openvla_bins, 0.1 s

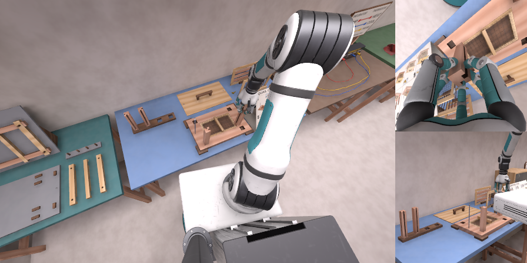R 267 -131 890, 0 50 87, -41 -79 46, 24, tips 0 -24 147, 18 -5 146, 9 15 145, -9 16 144, -19 -6 146. Base. Camera 937, 0 -50 -87

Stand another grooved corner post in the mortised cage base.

137 130 129 128 128 128 14 128 128 128 128 128 128 128 129 128 128 128 128 128 128 128 128 128 128
